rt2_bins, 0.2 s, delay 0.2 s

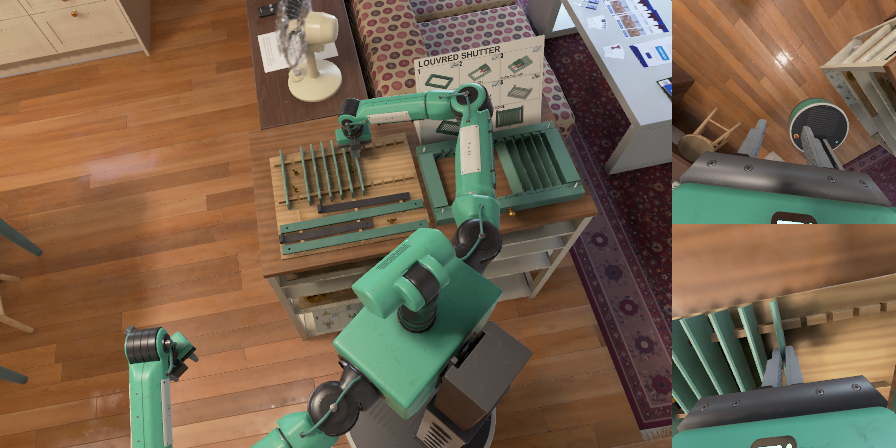R 630 -418 47, -1 1 -100, -62 -78 0, 6. L 424 420 269, 0 0 -100, -1 -100 0, 52. Base. Camera -121 289 1504, 38 -28 -88, -73 -67 -10

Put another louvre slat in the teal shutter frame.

0 128 128 144 128 128 128 255 128 128 128 128 128 128 134 128 128 128
